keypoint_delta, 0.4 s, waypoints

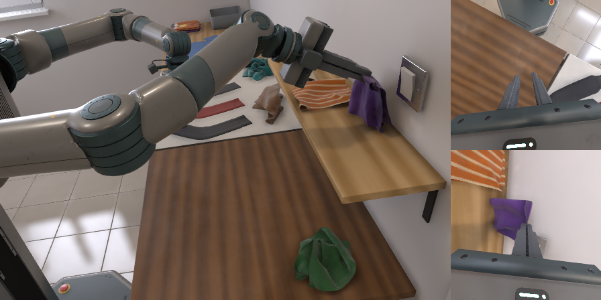R 256 338 735, 89 46 9, 45 -89 4, 2. L -219 597 1062, -13 98 -12, -65 0 76, 30. Base. Camera 1528, -6 56 82, 99 11 0

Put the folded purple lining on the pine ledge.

R423565487512480500505486500 L500500500 B500500500
